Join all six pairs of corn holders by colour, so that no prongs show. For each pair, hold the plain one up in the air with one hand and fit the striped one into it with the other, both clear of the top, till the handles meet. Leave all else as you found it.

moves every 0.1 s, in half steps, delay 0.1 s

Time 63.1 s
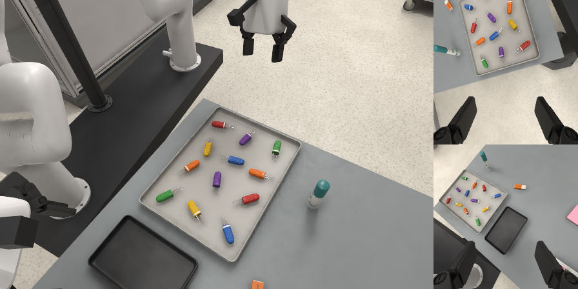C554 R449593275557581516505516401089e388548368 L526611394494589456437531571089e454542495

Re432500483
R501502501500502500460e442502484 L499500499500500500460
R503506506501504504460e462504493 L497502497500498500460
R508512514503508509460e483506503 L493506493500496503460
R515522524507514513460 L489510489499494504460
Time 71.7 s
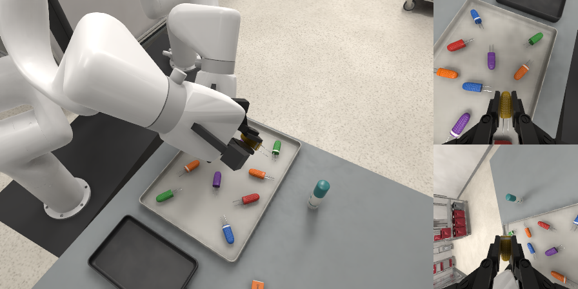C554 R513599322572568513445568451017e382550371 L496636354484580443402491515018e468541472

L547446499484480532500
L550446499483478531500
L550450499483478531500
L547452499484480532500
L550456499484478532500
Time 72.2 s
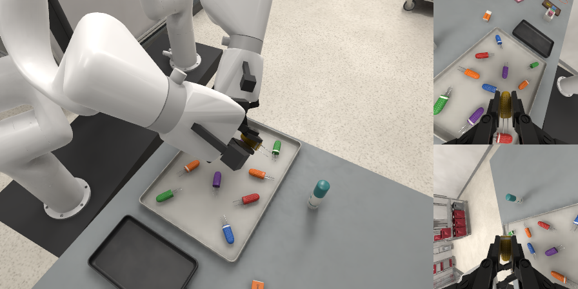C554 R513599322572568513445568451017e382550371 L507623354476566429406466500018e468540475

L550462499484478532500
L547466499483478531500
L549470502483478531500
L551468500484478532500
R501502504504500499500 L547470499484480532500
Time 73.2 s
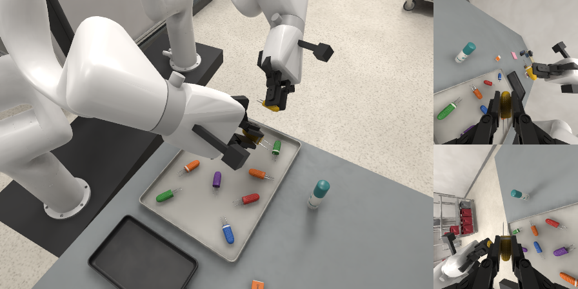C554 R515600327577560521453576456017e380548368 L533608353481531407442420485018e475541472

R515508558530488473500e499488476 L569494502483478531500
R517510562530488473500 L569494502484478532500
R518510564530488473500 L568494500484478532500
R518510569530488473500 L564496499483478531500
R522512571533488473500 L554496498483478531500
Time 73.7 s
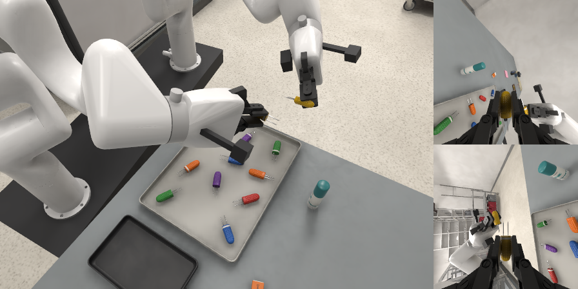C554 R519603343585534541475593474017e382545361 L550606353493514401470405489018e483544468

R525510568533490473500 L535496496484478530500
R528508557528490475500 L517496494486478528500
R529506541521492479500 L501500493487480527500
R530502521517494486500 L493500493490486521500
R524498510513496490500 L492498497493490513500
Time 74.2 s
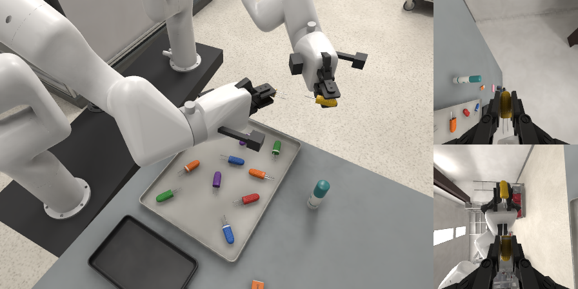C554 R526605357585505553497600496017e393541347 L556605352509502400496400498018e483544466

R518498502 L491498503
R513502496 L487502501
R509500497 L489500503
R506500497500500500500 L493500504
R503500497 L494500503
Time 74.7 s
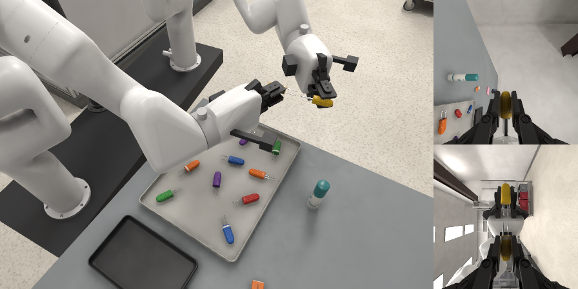C554 R530605357584500554500600500017e398541342 L554605352512500401499400500018e482543468

R503500497
hold
R501500499 L500500500
hold
hold
R501500499501500499500
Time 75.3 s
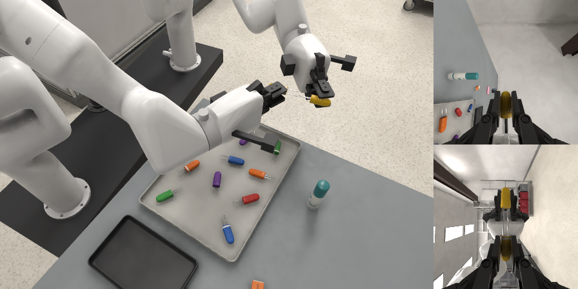C554 R530605357584500554500600500017e398541342 L553605353512500401499400500018e481543468

R503500497503498497500
R506502494506496497500 L500500500
R507500493509496497500
R510502493510494496500
R511502492511494494500
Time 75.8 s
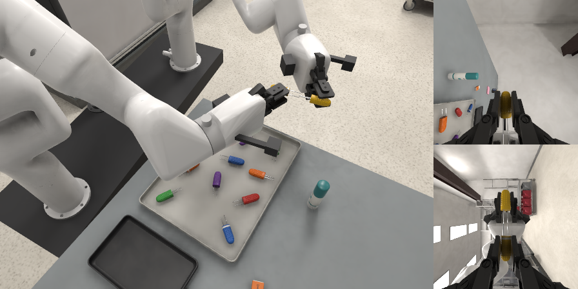C554 R532605356582495556502600506017e402541337 L553605353512500401499400500018e481543468

R514502489509496497500
R516500490506496497500
R518498493
R517504492
R513498496
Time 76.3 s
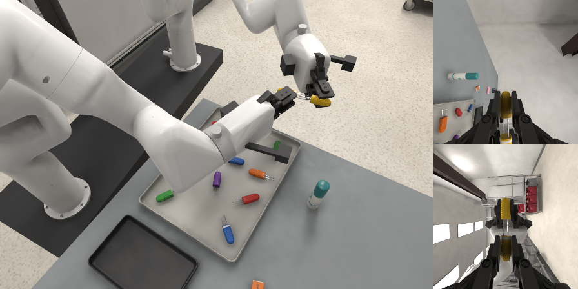C554 R536605353581490558505599510017e407542329 L553605353512500401499400500018e481543468

R509500497
R507500496
hold
R503500500
hold
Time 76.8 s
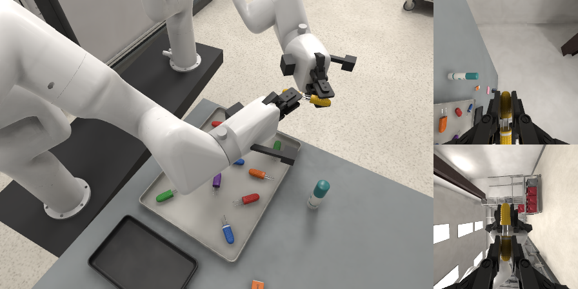C554 R538605352581491558504599510017e409542328 L553605353512500401499400500018e481543468

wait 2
R501500499
R506500497
R511498494
R517498492
R521496490
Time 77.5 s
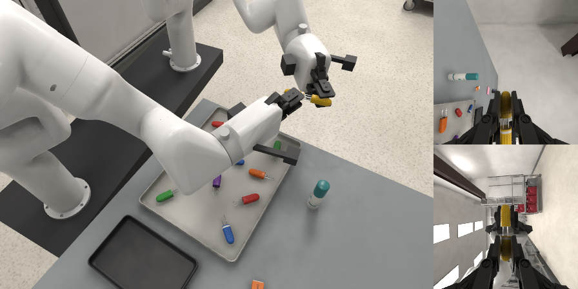C554 R539605352580491559504599510017e410543326 L554605353513500401499400500018e482543468

R521494487
R520492489
R521490487
R520492486500504497500
R517492486
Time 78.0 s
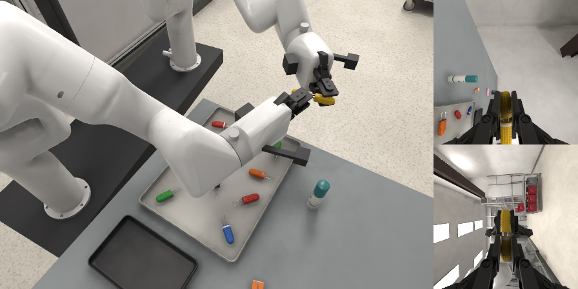C554 R543604351580491559504599510017e412544323 L555604353513500401499400500018e482543468

hold
hold
R504496493
R501498493
R496500496
R493504499500502500500
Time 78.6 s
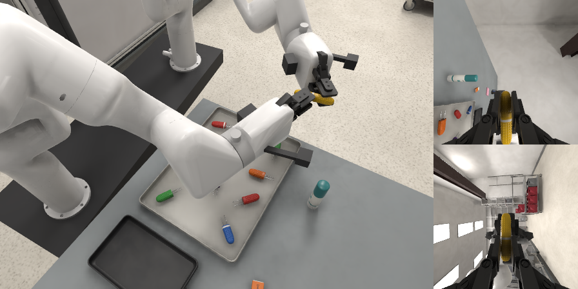C554 R543605351580490559505599510017e412544323 L554604353513500401499400500018e482543468

R490504501
R493504501501502501500
hold
hold
R499500501
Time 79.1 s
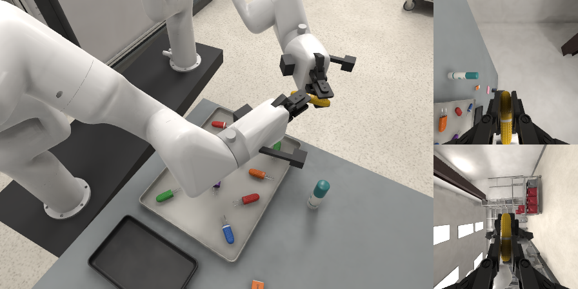C554 R541605351581490558504599510017e411544324 L553605353511500401500400500018e481543468

hold
hold
L501498501500500500516
hold
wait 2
R500500500497498500500 L499502504
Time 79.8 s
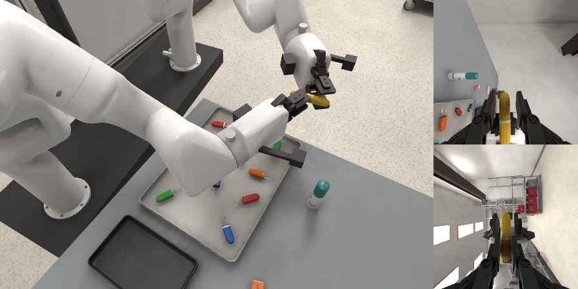C554 R541605351581491558504599511017e411544324 L553605353511500401500400500034e481543468

R499500499494498503500 L497502514
R494502494490498507500 L496502527
R490502493484496510500 L494500540501502496500
R483504489477492514500 L493502544504506490500
R475506483472488517500 L494502542507512484500
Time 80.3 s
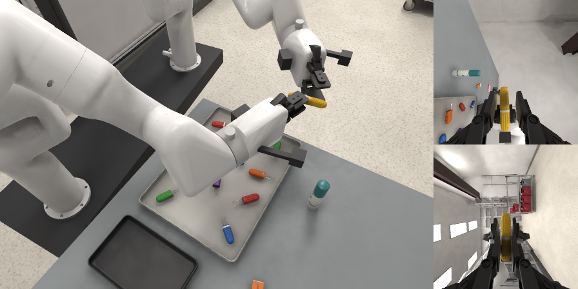C554 R539606350579502561498600500017e408542328 L552605360510501401497400499034e478542471

R463506477467486518500 L490506532510516479500
R456510473465486518500 L489506517512520472500
R451510470465484518500 L490506507512522469500
R448510470465482518500 L494504503513524468500
R446510466466482517500 L494510503514524469500
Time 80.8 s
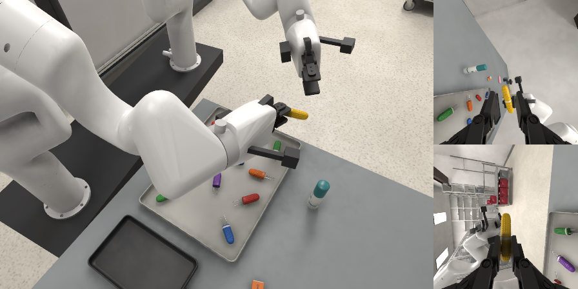C554 R528608343569532565484594470017e399540338 L550607365495510401472404492034e479542473

R446512469466482517500 L492504500514524469500
R448516467466482514500e483502534 L491510503514522469500
R448518470465480510500 L490510501514522469500
R449524471465480507500 L493514501514522469500
R451528470463480505500 L492518500514524469500
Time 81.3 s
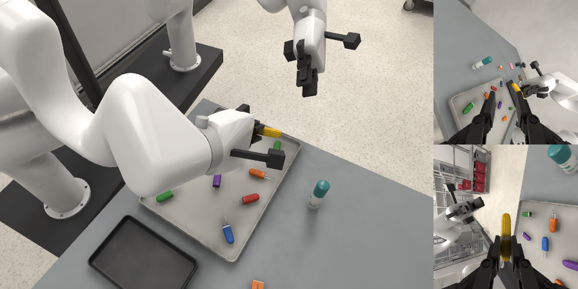C554 R515612335554558560482578440017e394541347 L548609365480526405445417489034e481542472

R452532469465478504500 L490522499514524469500
R454532470463478503500 L490526499513522468500
R454532470465480501500 L490524499513522468500
R454532470463480500500 L490526499514522469500
R455534471463482497500 L492526497514522469500
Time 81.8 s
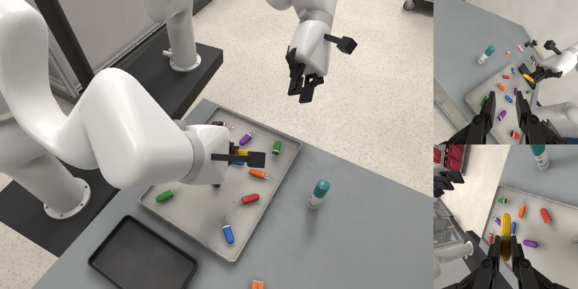C554 R503620327544576547494555417017e390542353 L546615365472543414423437494034e482543470

R456536470463484494500 L489528497514524469500
R456536473463484491500 L490528499514522466500
R458538469463486488500e471520551 L492530497514522466500
R458538471463486488500 L487532493514522469500
R459538470462486487500 L489534491514522469500
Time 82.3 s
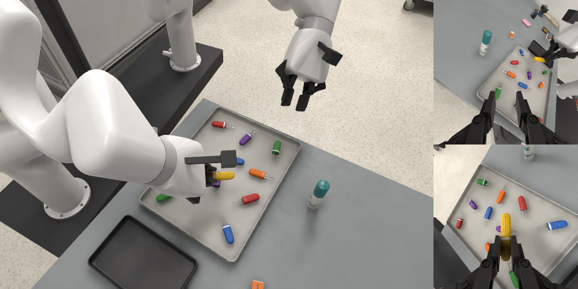C554 R492630320545585527509526404017e384546365 L543623364470561426408462505034e483544467

R461538471465486487500 L489538491514522469500
R462540476468488487500 L486536489514522469500
R468544479472490488500 L489538491516522468500
R475548483477492491500 L489536491514522466500
R485546487484496496500 L490534490513520470500
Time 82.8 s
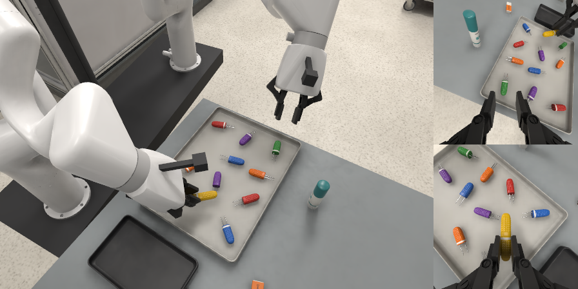C554 R483640314551585509521498402017e377550369 L540632362477576440403487521034e483544464

R492542494e513490485 L490532493511516475500
R497530500e516490487 L493522496507512482500
R499520499500500500500 L493514496504508487500
R500508500500500500517 L499508499504504493500
hold
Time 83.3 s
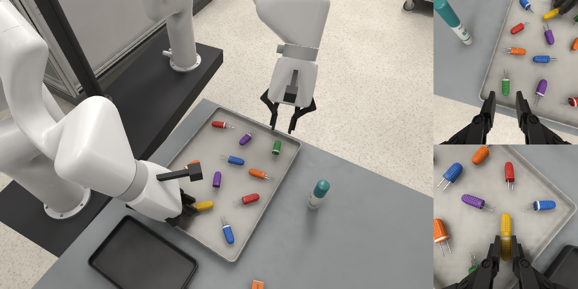C554 R482647313552585507521495402017e379548366 L538637361483583447405500531034e482545463

hold
hold
hold
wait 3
R494492500
R487482498499498499500 L500500500497500500500
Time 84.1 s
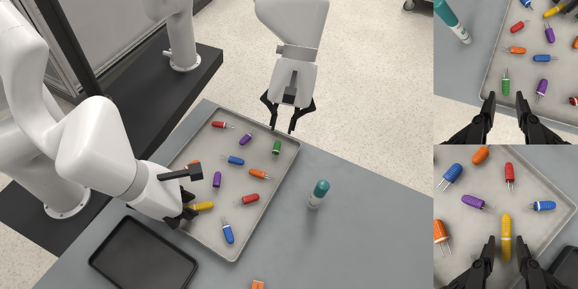C554 R482647313552585507521495402034e379548367 L538637360483583447405500531034e482545462

R475466500499494499500
R462454504501490501500
R446450511504484501500
R438460517506476503500
R436482521507472504500e462540529
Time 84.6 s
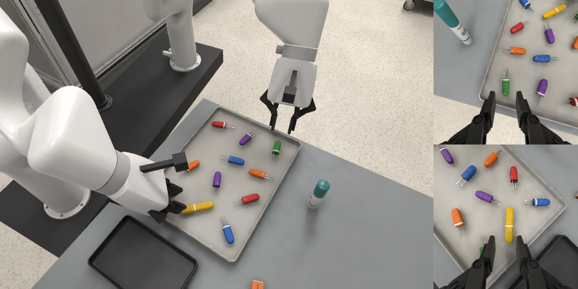C554 R473637314551585512529495405034e366559378 L538637361483583446405500531034e482545463

R445496521506474503500e476528518
R457508517506480503500e487514510
R473508510504486501500
R487506504
hold
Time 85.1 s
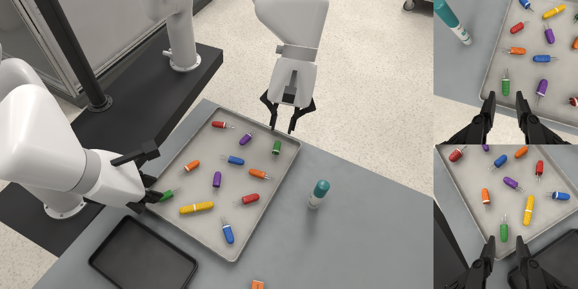C554 R462637318547585523545499411034e362563381 L538637360483583446405500531034e482545463

hold
hold
R504508501 L499506496
R508516506 L497516489
R515532510501500501500 L494532480
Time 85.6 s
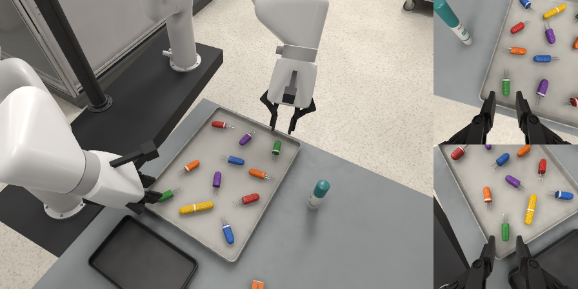C554 R463638319547585524546500411034e362562379 L538638360483583446405500531034e483545462

R523540511 L492540474
R523544511 L493542473503500500500
R518536510499500499466 L492536477501500499466
R511522506 L496520484
R507510504 L497512494
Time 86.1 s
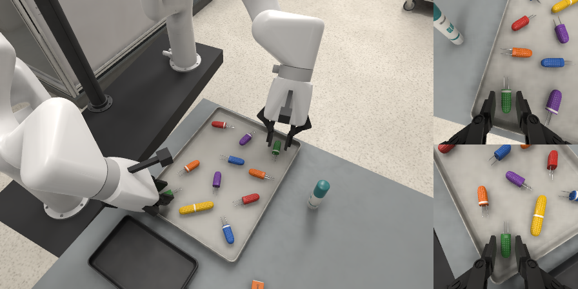C554 R467647321546585524546500411017e366554372 L536647354483583447405500531024e486548456

R501502501500500500500 L499502499500500500500
hold
hold
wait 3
R499494499 L501498501
R497486497501502501500 L501496501
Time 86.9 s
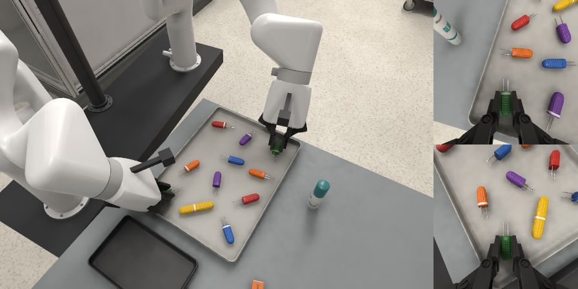C554 R467647322546585524546500411017e367554371 L536647354483583447405500531017e487548456

R500470497504504501500 L501492501
R503460500508504506500 L501488501497500500500
R506448503515506510500e515500510 L501482501494502500500
R507444504520510514500e527490502 L501478504494502500500
R514442506525512517500e535478488 L500476503493504501500
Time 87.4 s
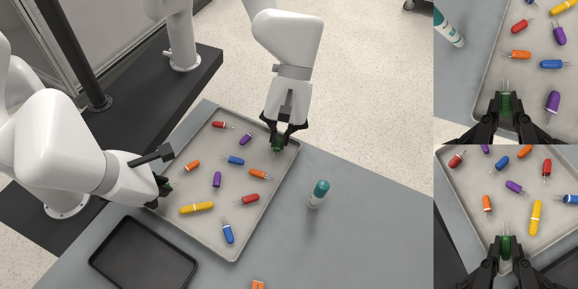C554 R468637322543585530541511409017e367556374 L536644354483582445405501532017e486547458

R518446507530514521500 L500474503492504500500
R523446509532516521500 L500472503489506500500
R524446510534516523500 L499464501486506500500
R524448510532516521500 L499464501483508500500
R525450511532516521500 L499464501483508500500
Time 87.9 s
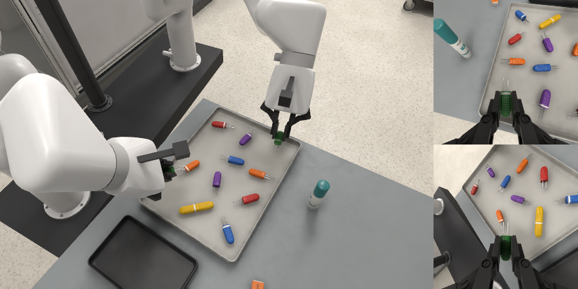C554 R473625324534583545525538411017e375550368 L536637355480576439407504535017e484546461

R523452511532516521500 L497458503480510500500
R524456510534516523500 L499454501479510498500
R524460510532516521500 L499456501477512500500
R525464511532514521500 L497458500475512500500
R525470511532514521500 L497460500473512501500
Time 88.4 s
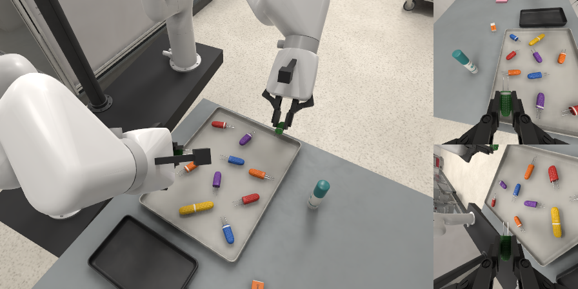C554 R479613326527573562503564423017e383544357 L536627355475565428410512542017e482544465

R524474510532516521500 L497464500472512500500
R524476510532518521500 L494470500473514498500
R524476510532516521500 L497472500473514498500
R524476510532516521500 L497476500473512501500
R524476510531516520500 L497480500473512501500
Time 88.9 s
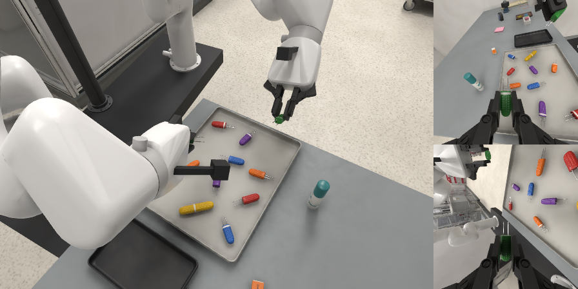C554 R485606329524557579478582448017e391541344 L535617355466545417416524548017e483544467

R525478511531516520500 L494484500472512500500
R528480512532516521500 L494486497472514500500
R528480512532516521500 L494488497473514498500
R531482512532518521500 L493490496475512500500
R532486513532518521500 L490490496475512500500
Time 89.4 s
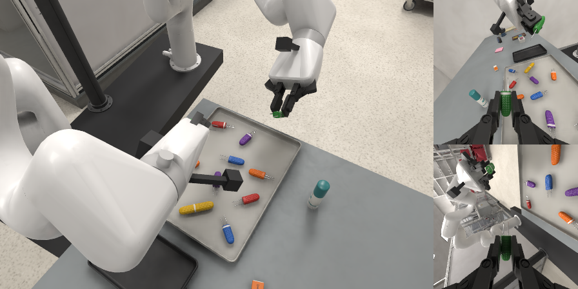C554 R492601332527538588456587476017e396540336 L533614355457525413421536550017e488546466

R535488513532516521500 L489494494477510500500
R534488514531516520500 L490494496480510500500
R535486513531518520500 L492496494482508501500
R535488513531518520500 L493498496483508500500
R534490512532518521500 L492498494484508498500
